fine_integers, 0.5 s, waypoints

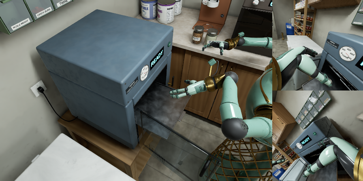R 389 -178 1124, 4 100 -3, 100 -4 1, 81, tips 13 -10 103, 18 89 104, 3 90 105. L 427 200 1161, 81 -22 -54, -26 -97 1, 81, tips 13 10 103, 18 -89 104, 3 -89 105. Camera 253 755 1760, 40 -55 -73, -84 -53 -7
38880,-17822,112390,-12537,-12225,-12325,8060,1260,-1032,10331,1784,8896,10429,338,8961,10529,42725,19968,116064,26240,-3367,14268,8060,1269,1027,10333,1783,-8900,10427,340,-8949,10525

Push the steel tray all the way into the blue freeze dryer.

38877,-17863,112378,-12532,-12245,-12329,8060,1258,-1031,10331,1785,8896,10429,337,8961,10529,41975,11915,98786,25679,-2448,11530,8060,1269,1027,10333,1783,-8899,10428,339,-8948,10526
